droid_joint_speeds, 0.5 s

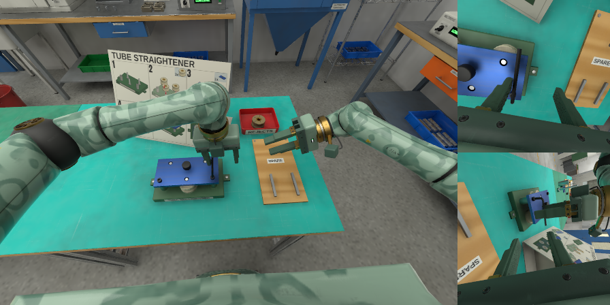R joints 44 54 -51 98 141 -68 32, 449 -149 141, 0 90 -43, 0 43 90, 45. L joints 76 15 -82 96 107 -107 111, 432 -7 110, -1 -11 -99, -4 -99 11, 70. Torso joints 348. Base. Head -4 54. Camera 135 -6 555, 59 -4 -81, -7 -100 0

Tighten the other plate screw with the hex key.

[0.00, 0.00, 0.00, 0.00, 0.00, 0.00, 0.00, 0.59, 0.10, 0.07, -0.19, 0.14, 0.27, -0.17, 0.21, 0.36, 0.000, 0.000, 0.000, 0.000, 0.00, 0.00]
